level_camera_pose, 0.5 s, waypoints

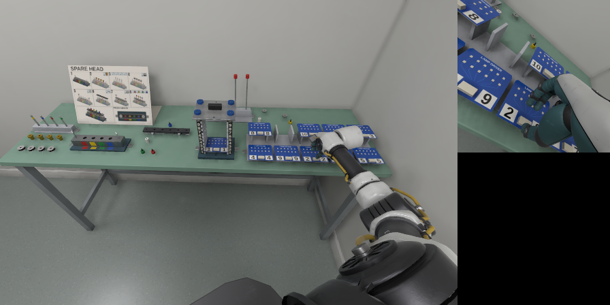R 378 640 628, 0 100 7, 4 -7 100, 28, tips 15 25 124, 24 68 125, 7 69 125, -10 40 66, -21 39 60. Base. Head -28 45. Camera 713, 0 71 70, 100 0 0
R595660407500600507504493600028t500500500i500500500m500500500r500500500l500500500 B500500500 E500500

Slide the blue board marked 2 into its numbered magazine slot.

R597662408500600505504495600028r500500499
